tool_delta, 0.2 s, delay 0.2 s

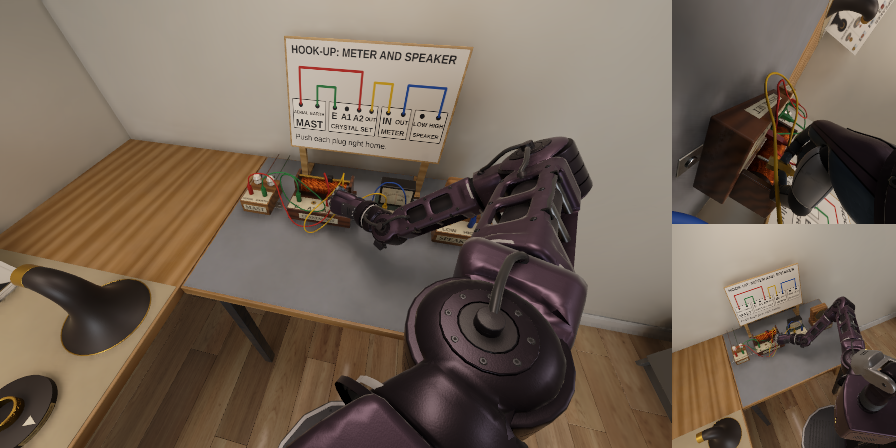R 16 475 520, 0 26 97, -100 -2 0, 3, tips 13 26 91, 16 46 92, 6 38 52, -8 36 47, -19 35 43. Base. Head -46 49. Camera 558, 0 75 66, 100 0 0

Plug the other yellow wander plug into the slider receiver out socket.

R500502500500500500497t501508497i501493496m500500500r500500500l500499500 B500500500
